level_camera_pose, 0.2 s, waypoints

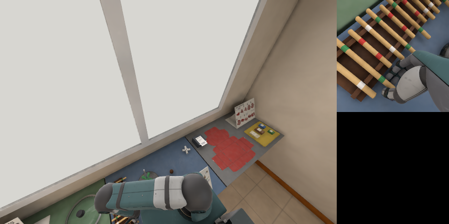R -231 1142 67, 21 83 -52, -46 56 69, 19, tips 15 30 124, 24 64 126, 6 63 125. Base. Camera 1166, 0 67 74, 100 0 0
R442785267521583448454556569019t500500500i500500500m500500500 B500500500

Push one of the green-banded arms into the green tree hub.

R442785267521583448454556569008t500505500i500494500m500495500
